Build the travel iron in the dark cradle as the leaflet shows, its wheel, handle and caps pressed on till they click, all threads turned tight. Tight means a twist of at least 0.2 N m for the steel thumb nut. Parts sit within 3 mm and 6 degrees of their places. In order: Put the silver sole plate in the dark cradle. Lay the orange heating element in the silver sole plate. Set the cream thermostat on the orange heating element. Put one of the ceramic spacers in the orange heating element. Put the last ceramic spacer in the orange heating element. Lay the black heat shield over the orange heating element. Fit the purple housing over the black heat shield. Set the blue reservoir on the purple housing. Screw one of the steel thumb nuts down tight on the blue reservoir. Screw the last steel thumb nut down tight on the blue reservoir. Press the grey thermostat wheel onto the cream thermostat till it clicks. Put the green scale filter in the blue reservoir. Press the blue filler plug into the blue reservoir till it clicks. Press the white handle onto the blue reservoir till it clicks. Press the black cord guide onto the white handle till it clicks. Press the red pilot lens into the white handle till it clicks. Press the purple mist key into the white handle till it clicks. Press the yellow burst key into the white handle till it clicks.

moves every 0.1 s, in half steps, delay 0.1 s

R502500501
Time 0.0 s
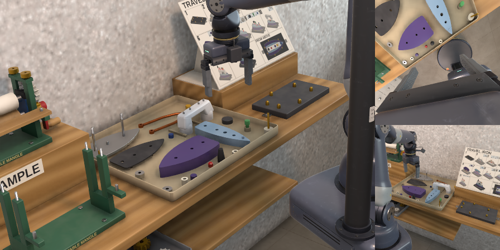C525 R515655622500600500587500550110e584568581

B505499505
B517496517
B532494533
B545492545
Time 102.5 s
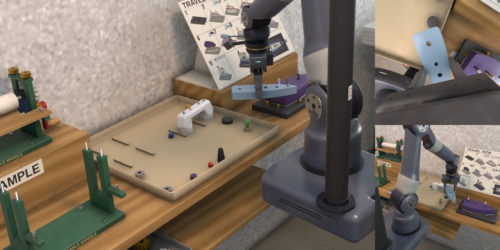C525 R541683683500600499500501600057e569570624

R560478564500452500500
R545484552501462499500
R530488538501474499500
R523490528501480499500
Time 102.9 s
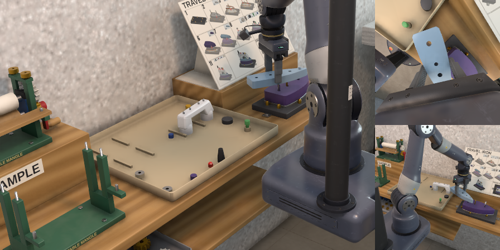C525 R553678696500600500467500594057e572571629

R526488534500476500500
R530486543500470500500
R527488541500474500500
R523488534500478500500
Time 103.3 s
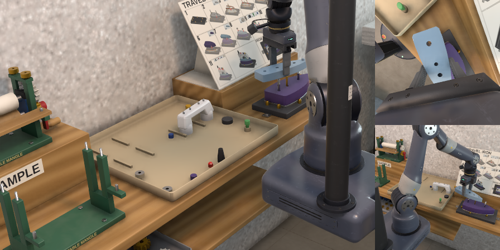C525 R558676704500600500450500587057e573572633

R526482545501472499500
R535478559501464499500
R532496556500466500500
R523516542500474500500
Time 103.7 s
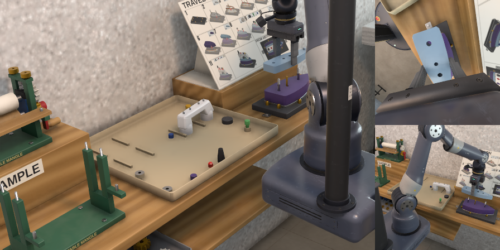C525 R564672715500600500432500573057e574574639

R512530522500486500500
R504532507
R501520499
R500506497
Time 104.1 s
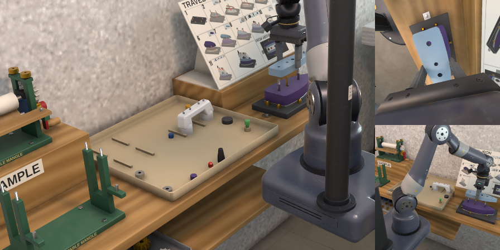C525 R566679719500600499425500567057e575578646

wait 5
R499498499
hold
R500498497
hold
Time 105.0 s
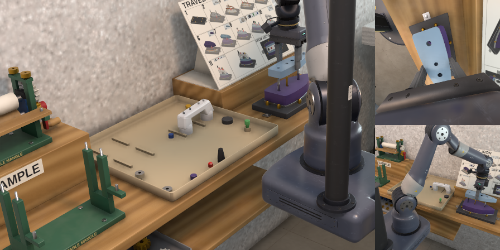C525 R566679719500600500425500567057e575578646

hold
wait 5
R501510499
R501522499
R501526499
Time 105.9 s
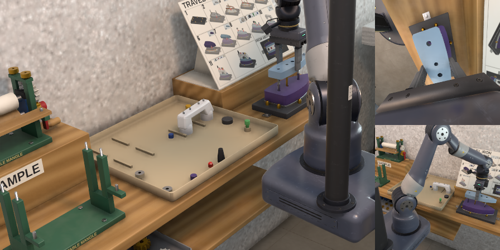C525 R566681718500600500426500567057e575578646

R501528499
R501526499
R501522499
R500512497
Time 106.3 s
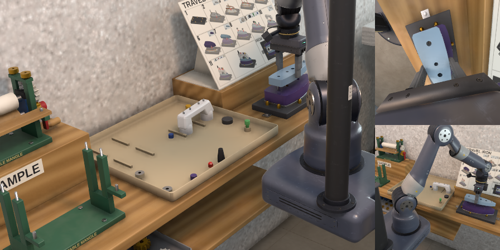C525 R566687718500600500426500567057e574580649

hold
hold
R503502500
R504502501
R504502499
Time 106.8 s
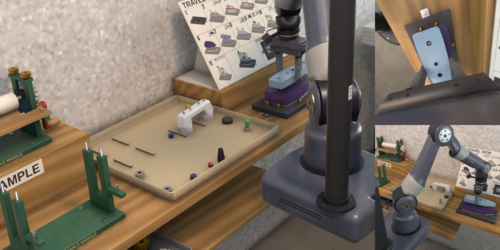C525 R567687718500600500426500567057e574580650

R501502496
R500502494
R496502496
R496502499
